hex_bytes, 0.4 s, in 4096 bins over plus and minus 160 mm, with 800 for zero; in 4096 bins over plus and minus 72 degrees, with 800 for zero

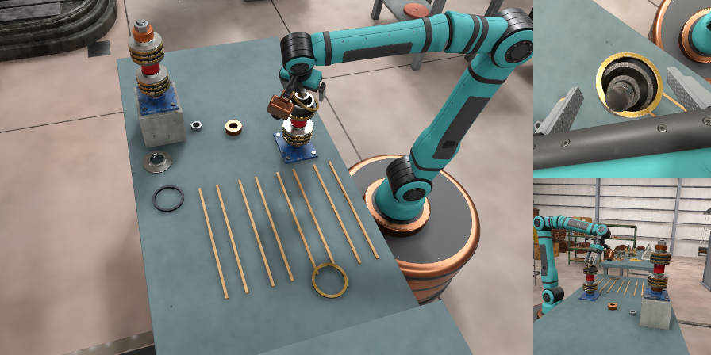R 146 862 1021, 18 90 40, 90 1 -44, 110. Camera 1111, 3 79 62, 100 -4 0

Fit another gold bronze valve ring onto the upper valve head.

8178218237517CF98A000
